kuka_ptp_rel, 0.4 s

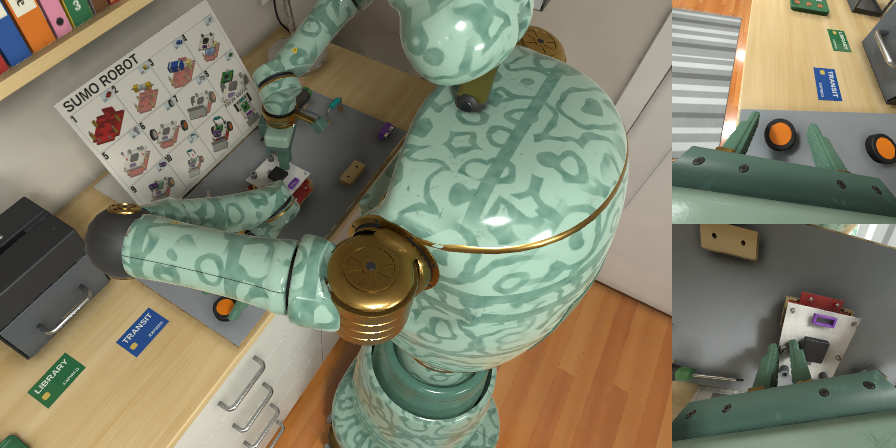R joints 111 18 -122 102 -103 71 -147, 454 -75 84, 0 0 -100, -43 90 0, 16. L joints 99 23 -128 121 -155 130 136, 361 251 55, 12 70 -70, 98 -18 -1, 66. Torso joints 303. Base. Camera -42 491 897, 31 -49 -82, -84 -55 1

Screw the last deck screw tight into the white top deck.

R: PTP_REL {A1 -0.06, A2 0.02, A3 -0.05, A4 -0.10, A5 0.08, A6 -0.09, A7 -1.56}
R: GRIP(0.0)
